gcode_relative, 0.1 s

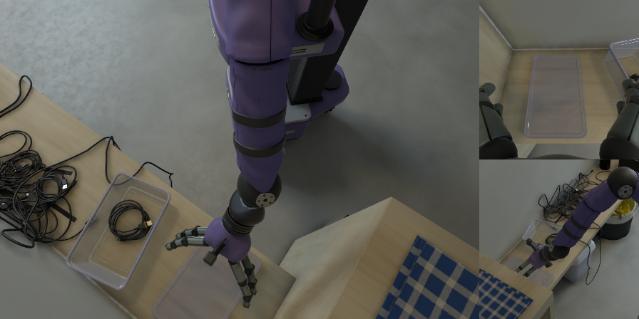R 273 652 120, 47 48 -74, 72 -70 0, 126, tips 18 -97 130, 18 97 132, -18 98 132, -18 -98 132. Camera 215 653 787, -7 -34 -94, -99 17 1

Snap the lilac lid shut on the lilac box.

G91 G1 X-2.4 Y1.6 Z-1.0 A0.0 B0.0 C-0.1 S126.1
